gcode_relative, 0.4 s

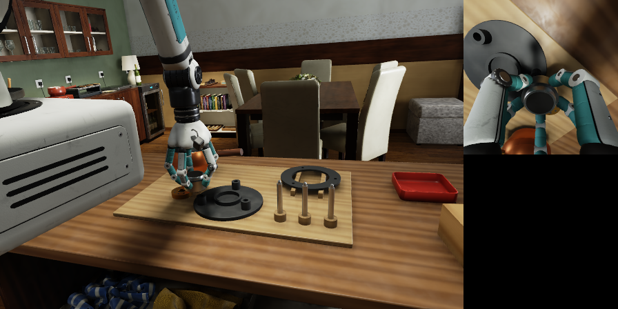R 538 149 88, 0 0 -100, 7 100 0, 51, tips 0 -34 147, 32 -10 145, 19 27 146, -20 27 146, -33 -11 145. Base. Camera -24 -320 393, 80 50 -32, 51 -86 -7

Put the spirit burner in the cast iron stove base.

G91 G1 X34.0 Y-54.0 Z-5.3 A0.0 B0.0 C0.0 S36.4
